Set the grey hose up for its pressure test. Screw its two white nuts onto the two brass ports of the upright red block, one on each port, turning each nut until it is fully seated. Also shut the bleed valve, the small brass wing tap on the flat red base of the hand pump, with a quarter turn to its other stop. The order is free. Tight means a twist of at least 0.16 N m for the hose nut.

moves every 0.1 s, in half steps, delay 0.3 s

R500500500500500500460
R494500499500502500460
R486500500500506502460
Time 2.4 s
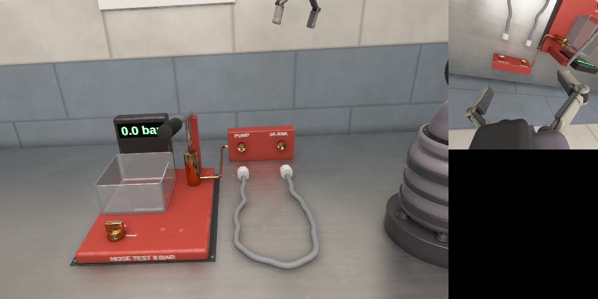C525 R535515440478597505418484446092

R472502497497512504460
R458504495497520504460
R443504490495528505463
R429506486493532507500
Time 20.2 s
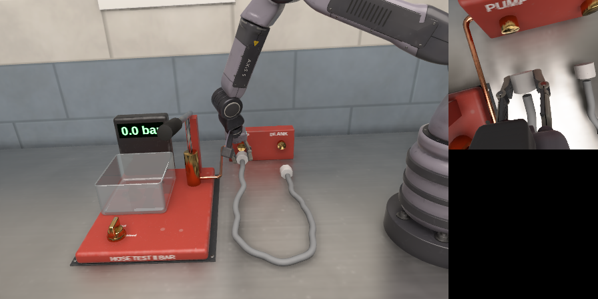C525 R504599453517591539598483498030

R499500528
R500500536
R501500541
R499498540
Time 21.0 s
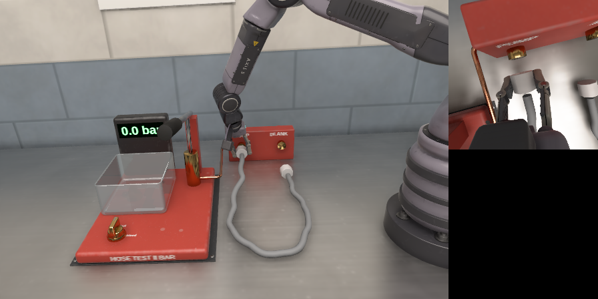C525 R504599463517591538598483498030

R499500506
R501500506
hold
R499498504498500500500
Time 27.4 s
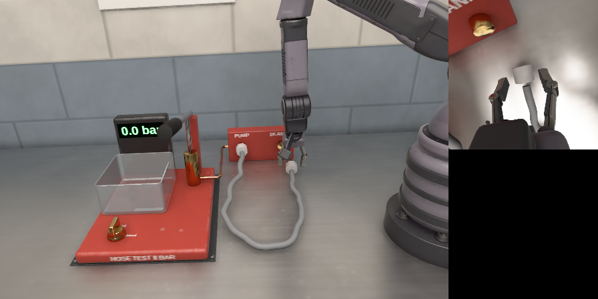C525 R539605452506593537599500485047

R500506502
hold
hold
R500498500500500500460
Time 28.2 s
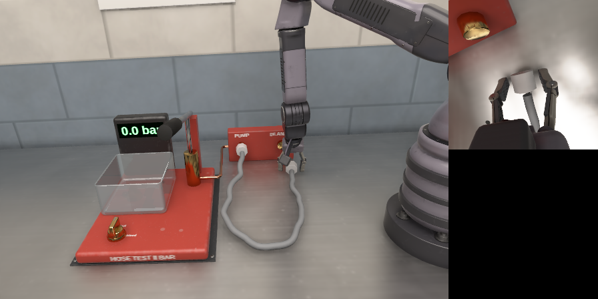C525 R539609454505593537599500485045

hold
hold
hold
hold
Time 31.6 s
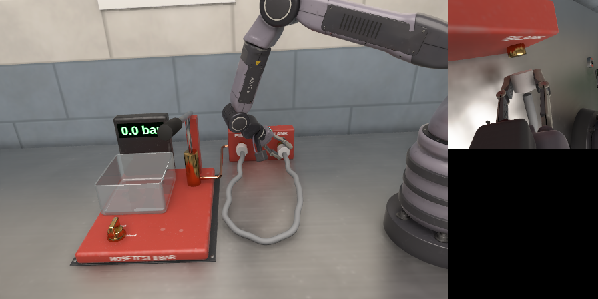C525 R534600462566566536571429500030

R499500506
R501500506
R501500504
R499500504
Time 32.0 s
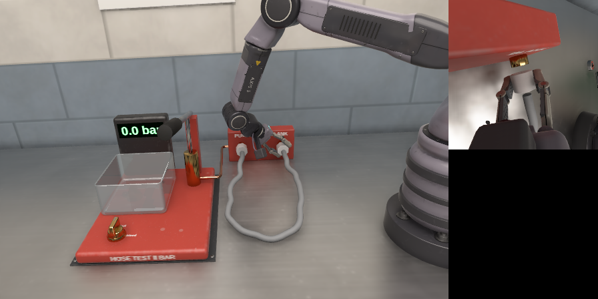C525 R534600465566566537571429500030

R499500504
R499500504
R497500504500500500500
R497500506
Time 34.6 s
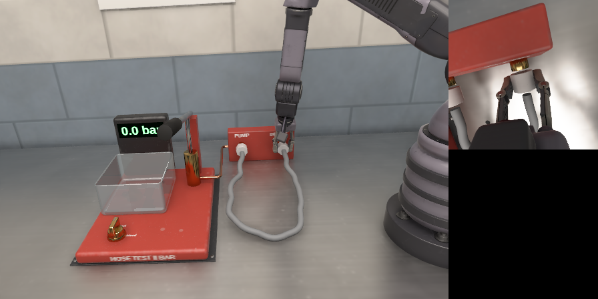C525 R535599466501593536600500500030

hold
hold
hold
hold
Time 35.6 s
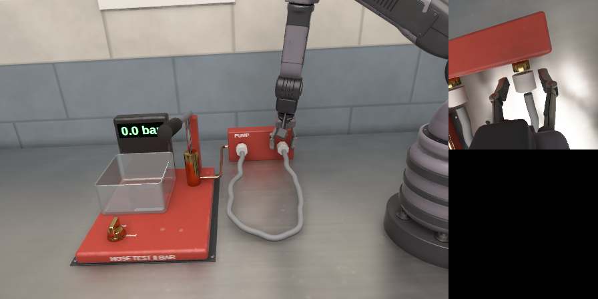C525 R535596467500593536600500499046

R423492501502500488500
R413498500500500486500
R411500497500500486500
R416500496500498486500
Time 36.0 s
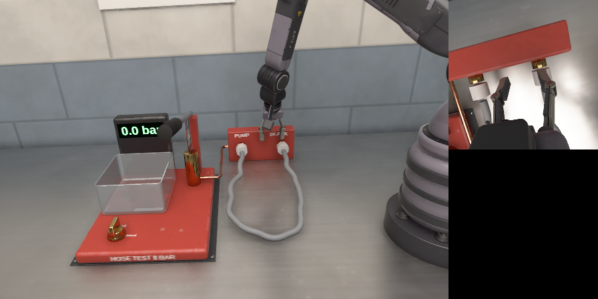C525 R525590468505592538600495499043

R436500497500498490500
R456502499501500494500
R478500500
hold
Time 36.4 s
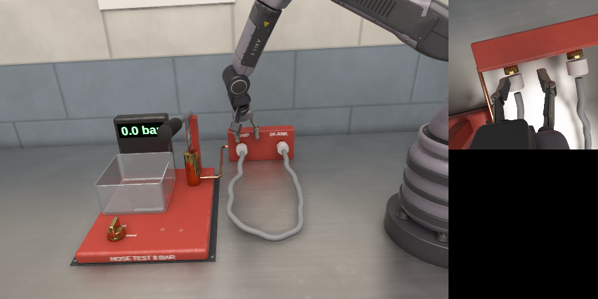C525 R507590467514591539599485500043

R500500500500500500500
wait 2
R502510500
R504522501500500500494
R506530501
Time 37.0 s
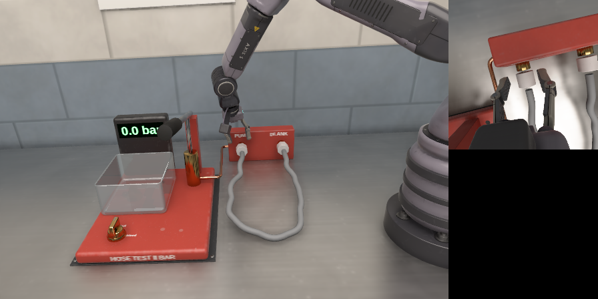C525 R503590467516591539598483500043

R506530501500500500490
R506524501
R506516499
R508504499
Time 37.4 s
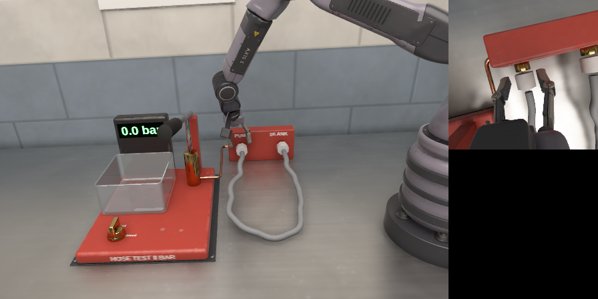C525 R504594467516591539598483500038

R508492501
R506486501500500500497
R506484501
R508486501500502498495
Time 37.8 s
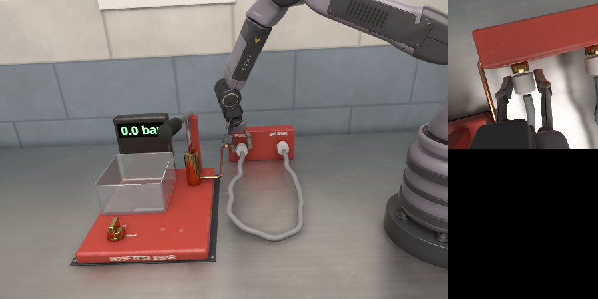C525 R505597468516591539599483500034

R508486499501502496491
R510490500
R510496500499500496489
R502502500
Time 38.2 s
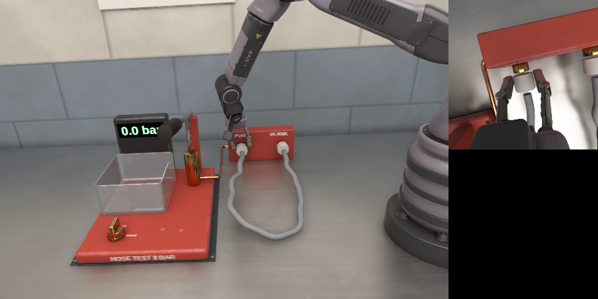C525 R504595468514591539599484500031

R496508501500500498503
R494514501500502498500
R490518500500502498517
R492518499
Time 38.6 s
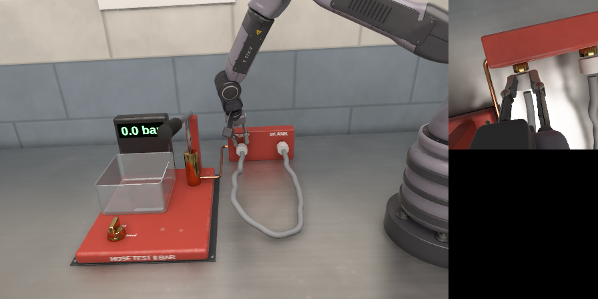C525 R504593468515591539599484500019

R496518499
R498520500500498502496
R500520500
R506508501
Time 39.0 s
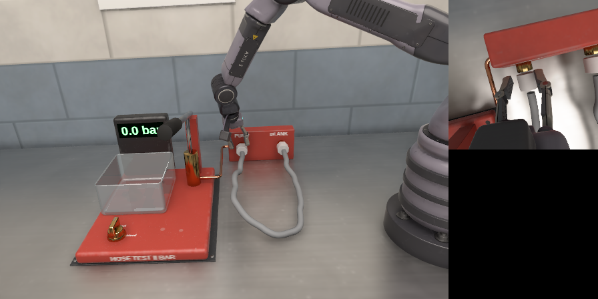C525 R503595468517590539598482499035

R510494500
R510486502500500502500
R508484501498502500496
R508484501
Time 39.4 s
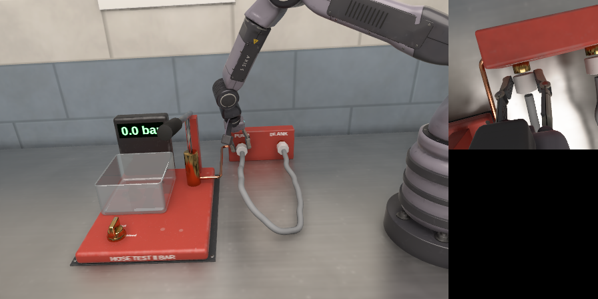C525 R504597468517590540598482499033

R510488502500500498493
R510492502
R510494500501502496489
R504500501
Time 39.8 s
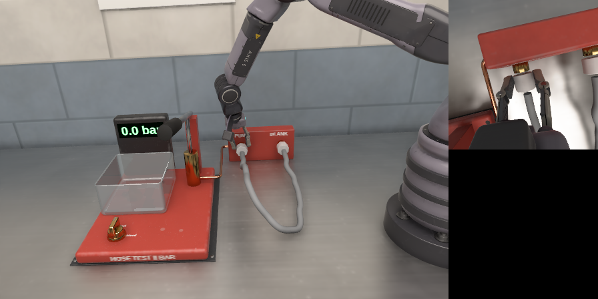C525 R504595468515591539599484500030

R496506499499500496503
R494512501
R492516501500500498517
R492520499
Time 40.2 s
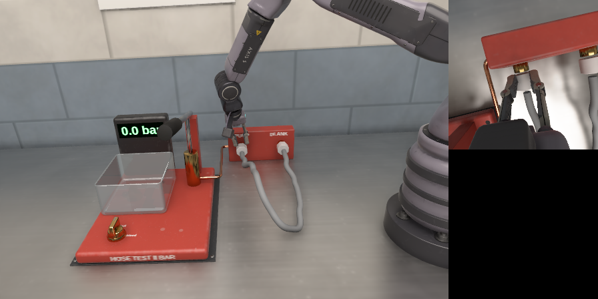C525 R504593468515591539599484500018

R496520499
R500520500500500502496
R502522498
R508510499
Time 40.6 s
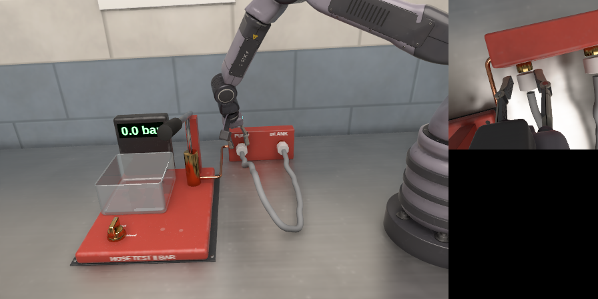C525 R503595468517590539598482500036

R512494500
R510486502
R508484501500500500495
R508484501
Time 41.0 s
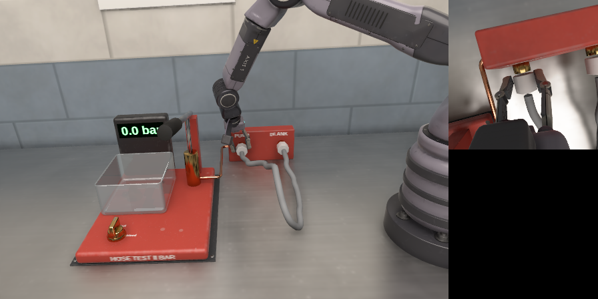C525 R504597468517590539598482500032

R510486502500502498492
R510488502
R510492502499502496489
R504500501
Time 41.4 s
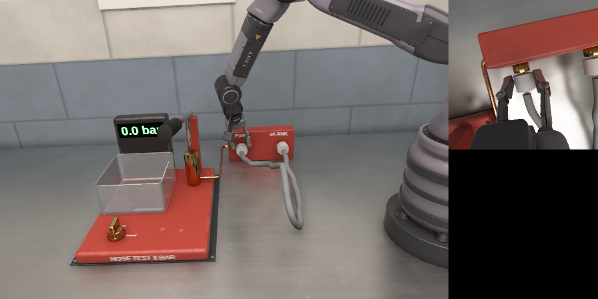C525 R504595468514591539599484501030

R498506500501500496504
R494512499
R492514501500500498515
R494518499
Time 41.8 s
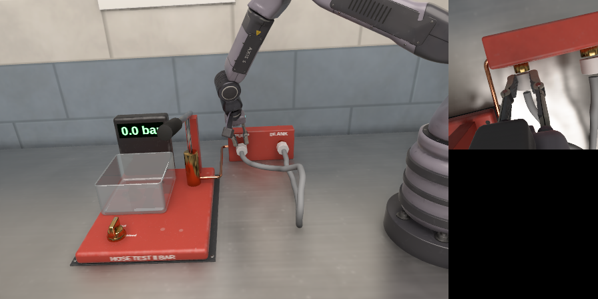C525 R504593468515591539599484500018

R498520500
R500522500498500500495
R502522498
R508510499499500504500
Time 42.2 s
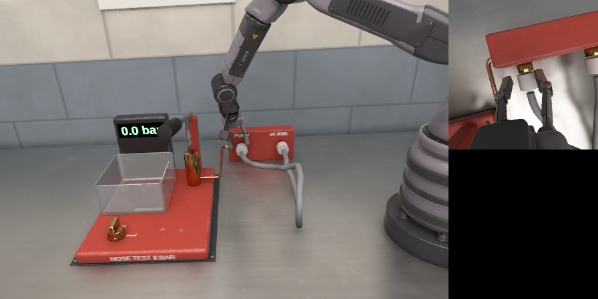C525 R502595468516590540598482500036

R512494500
R510486500
R508484501500502500496
R508484501
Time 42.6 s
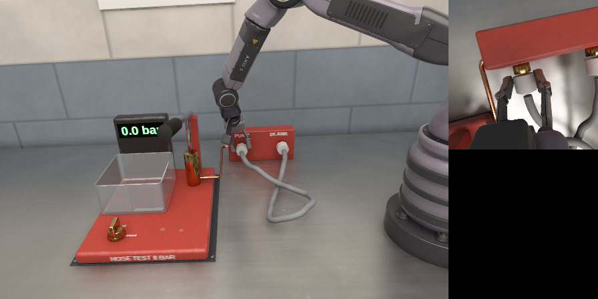C525 R504597468517590539598481500032

R510484502500500498490
R510486502500500498493
R510492502501502496489
R504500501
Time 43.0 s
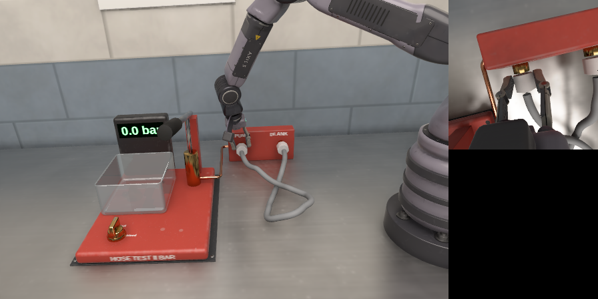C525 R504595468515591539599484500031

R496506499
R494510499499500496505
R492516499498500498515
R494520499
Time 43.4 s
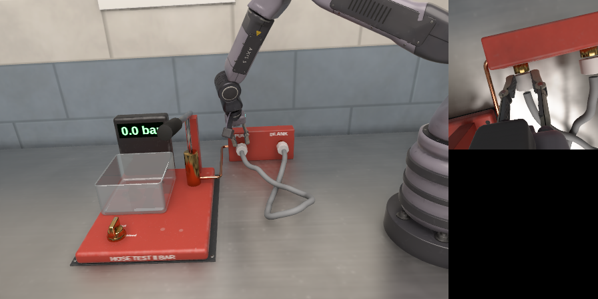C525 R504593468515591540599484500021

R498524500500500500504
R502524498
R502526498
R498522500
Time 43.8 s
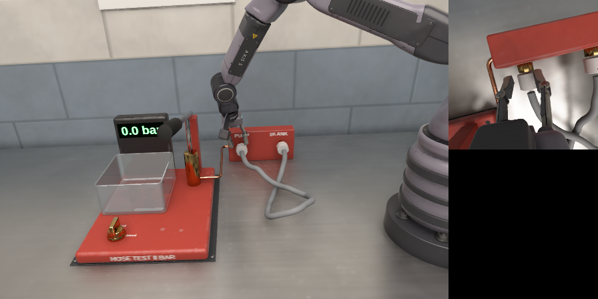C525 R502594468516590539598482500035

R494514499
hold
hold
hold
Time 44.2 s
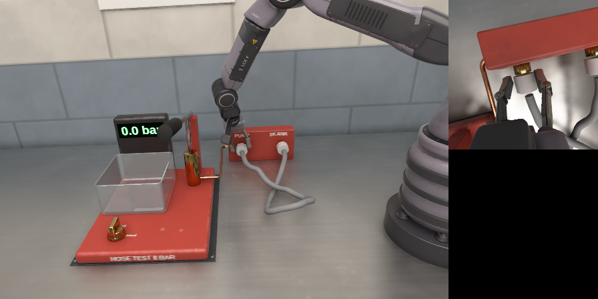C525 R504597468518590539598481500034

hold
R502496500
R512488500
R510486500
R508484501500500500495
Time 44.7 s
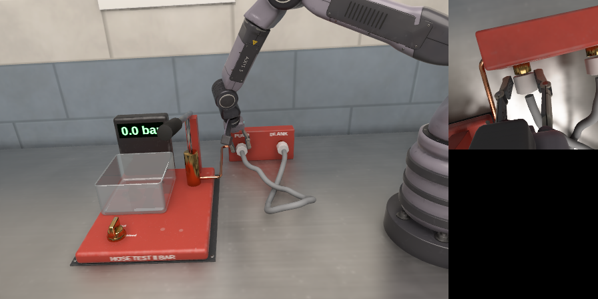C525 R504598468518590539598481499034

R508484501
R508484501500502498491
R510488502
R510492502498502498488
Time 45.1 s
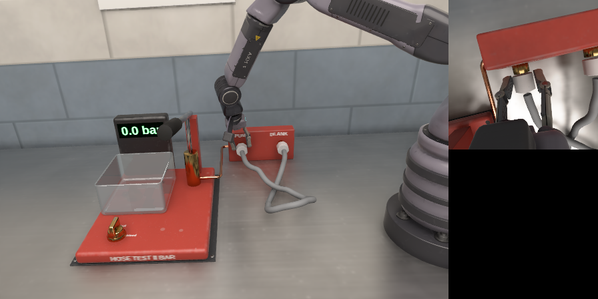C525 R504595468515591539599483500031

R504498501
R498504500501500496503
R494512499501500496500
R492516501500500498514
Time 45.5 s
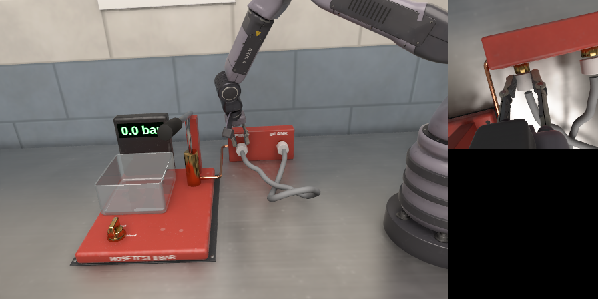C525 R504593468514591539599485500020

R496518499
R500522500
R502526498498500500495
R504528499498500502500
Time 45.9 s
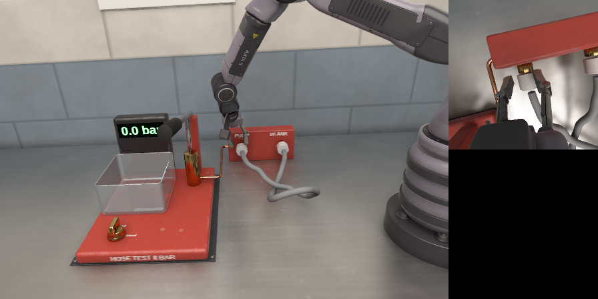C525 R502594468516590540598483500035

R510518500
R514500500
R510488502
R510484502500502500495
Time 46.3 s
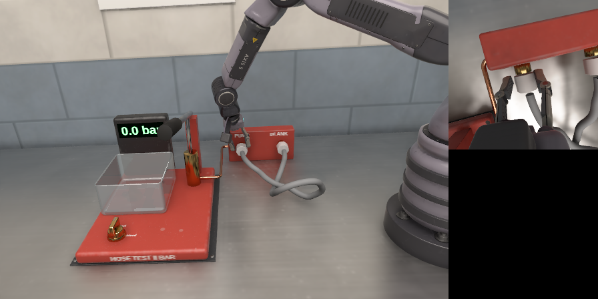C525 R504597468518590539598481500033

R508484501
R510486500500500498493
R510486500
R510492500501502496489
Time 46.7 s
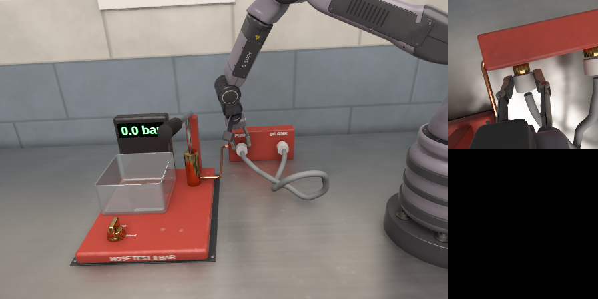C525 R504596468515591539599483500031

R504500501
R498506502501502496503
R496512501
R492516501498500498516
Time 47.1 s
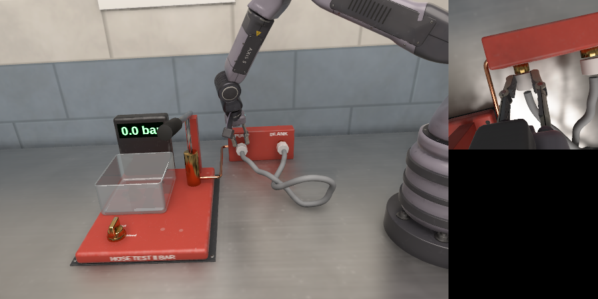C525 R504593468515591539599484500020

R492522501
R496528501500500502513
R504534501
R508534501
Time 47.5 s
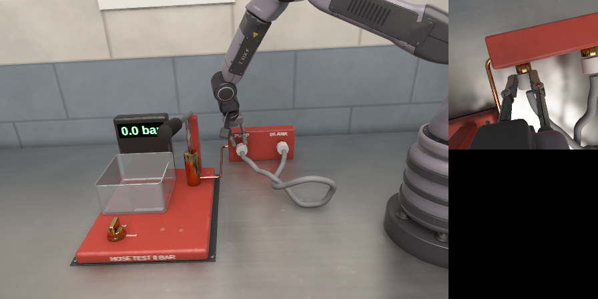C525 R503593468517590539598482500020

R512518500
R514498500
R510488502
R510484502500500500495
